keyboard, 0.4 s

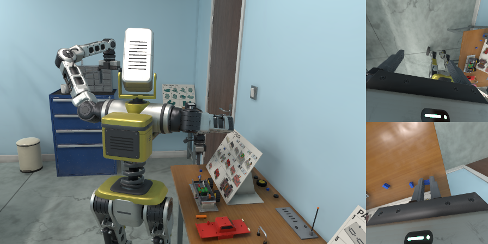R 120 681 1504, 0 100 0, -2 0 100, 15. L -410 203 1508, 0 100 0, 98 0 -20, 110. Base. Camera 721, 1 27 96, 100 -4 0

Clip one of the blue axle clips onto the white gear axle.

R> d8 r24 s76 q2 x14
